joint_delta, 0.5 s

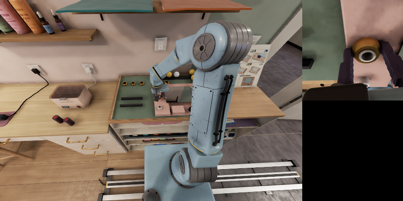R joints 1 24 23 118 -26 47 9, 464 132 50, 0 1 -100, 17 -99 -1, 40. Torso joints 436. Base. Camera 15 181 577, 62 -3 -79, -4 -100 0

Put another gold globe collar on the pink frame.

R500500500500500500500515
